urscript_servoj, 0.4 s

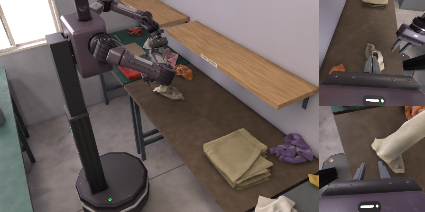R joints 60 31 -90 108 -55 -33 70, 401 26 131, 21 35 -91, 97 -20 14, 38. L joints 96 47 -116 89 -36 34 -128, 541 119 244, 0 -67 -74, -100 0 0, 2. Torso joints 835. Base. Camera -248 -1514 1176, 33 74 -59, 89 -45 -7
servoj([1.0446, 0.5462, -1.5632, 1.8870, -0.9565, -0.5714, 1.2234]) # right
rq_move(166) # right
servoj([1.6727, 0.8273, -2.0270, 1.5509, -0.6294, 0.5881, -2.2259]) # left
rq_move(251) # left
set_torso([0.835])
set_base([0.000, 0.000, 0.0000])

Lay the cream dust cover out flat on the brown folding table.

servoj([1.0174, 0.4549, -1.5331, 1.8307, -1.0104, -0.6389, 1.4106]) # right
rq_move(244) # left
